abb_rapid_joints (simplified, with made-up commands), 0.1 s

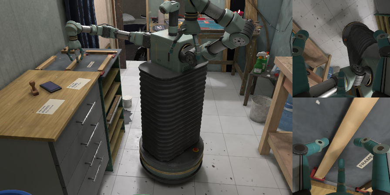R joints 99 69 -82 73 -141 133 2, 475 -559 957, 2 -1 -100, -68 73 -2, 62, tips 0 -39 147, 34 20 147, -33 20 146. L joints 170 58 -122 104 -117 164 -76, 274 358 1211, 0 0 -100, 68 -74 0, 142, tips 0 82 147, 71 -41 147, -71 -41 147. Torso joints 264. Base. Camera 1109 1082 1599, -53 -68 -51, -78 63 -2
T_ROB_R: MoveAbsJ [99.1,68.5,-82.4,72.6,-141.2,133.1,1.9], v10, fine, tool0;
T_ROB_R: g_MoveTo 62.1;
T_ROB_R: Set_thumb [0.0,-39.2,146.5];
T_ROB_R: Set_index [33.6,19.7,146.5];
T_ROB_R: Set_middle [-33.4,20.0,146.3];
T_ROB_L: MoveAbsJ [170.0,58.3,-122.1,104.0,-117.2,164.3,-75.7], v10, fine, tool0;
T_ROB_L: g_MoveTo 142.1;
T_ROB_L: Set_thumb [0.0,82.0,146.6];
T_ROB_L: Set_index [71.1,-41.0,146.5];
T_ROB_L: Set_middle [-71.1,-41.0,146.5];
Set_torso [263.9];
Set_base [0.0,0.0,0.0];

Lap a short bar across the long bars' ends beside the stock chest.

T_ROB_R: MoveAbsJ [102.3,74.8,-81.3,78.9,-143.7,139.5,12.9], v300, fine, tool0;
T_ROB_R: g_MoveTo 62.5;
T_ROB_R: Set_thumb [0.0,-39.1,146.6];
T_ROB_R: Set_index [33.4,20.1,146.2];
T_ROB_R: Set_middle [-33.7,20.1,146.3];
T_ROB_L: MoveAbsJ [170.1,58.3,-122.1,104.1,-117.2,164.4,-75.7], v10, fine, tool0;
Set_base [0.1,0.1,0.0];
